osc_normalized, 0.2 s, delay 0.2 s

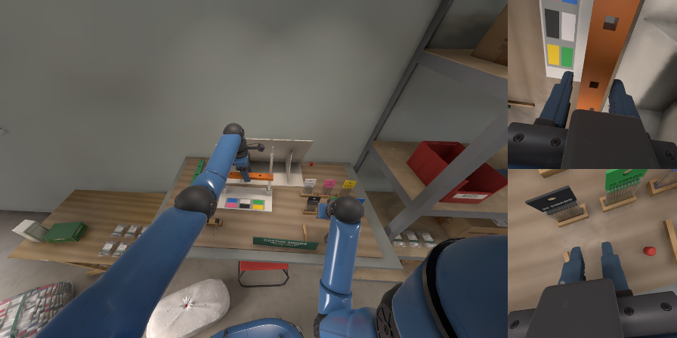R 429 -364 900, 44 -19 -88, -39 -92 0, 24. L 677 -104 930, -6 -20 -98, 96 -28 0, 46. Base. Head -12 44. Camera 111 -17 1513, 71 -14 -69, -20 -98 0

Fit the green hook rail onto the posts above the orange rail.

[0.000, 0.000, 0.000, 0.000, 0.000, 0.000, 0.49, -0.033, 0.059, 0.137, -0.053, -0.049, 0.111, 0.01, 0.000, 0.000, 0.000, 0.000, 0.000]
